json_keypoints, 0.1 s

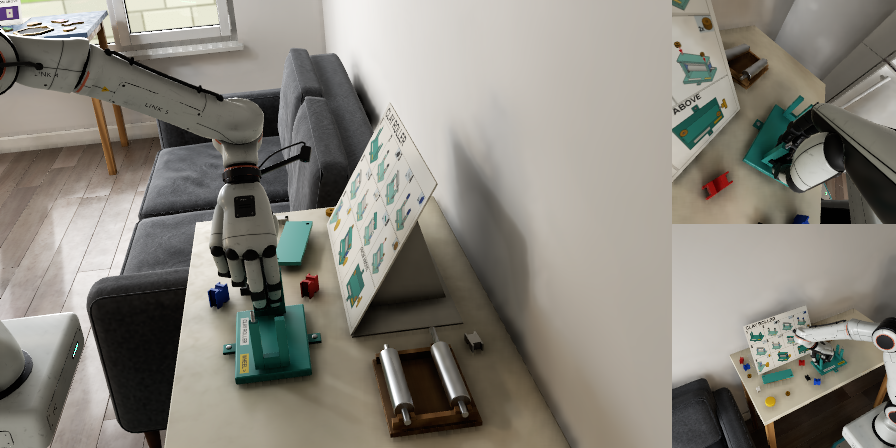R 544 68 57, 0 4 -100, -3 -100 -4, 13, tips 22 49 176, 33 84 177, 9 84 177, -14 62 79, -31 60 72. Base. Camera 596 -1030 730, 6 89 -45, 99 -11 -8
{"arm": {"points": [544.2, 63.4, 176.4, 544.4, 84.7, 57.2, 543.5, 51.5, 55.8], "thumb": [21.6, 49.3, 175.8], "index": [33.5, 83.6, 177.4], "middle": [9.4, 84.2, 177.0], "ring": [-14.2, 61.5, 79.4], "little": [-31.2, 59.6, 72.0]}, "base": [0.0, 0.0, 0.000]}

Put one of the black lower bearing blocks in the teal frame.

{"arm": {"points": [544.3, 63.2, 176.1, 544.3, 81.1, 56.7, 543.6, 54.3, 55.7], "thumb": [22.1, 51.8, 174.8], "index": [33.5, 83.1, 176.9], "middle": [9.8, 83.2, 176.5], "ring": [-14.3, 61.9, 79.0], "little": [-30.6, 59.5, 72.1]}, "base": [-0.1, -0.1, 0.000]}
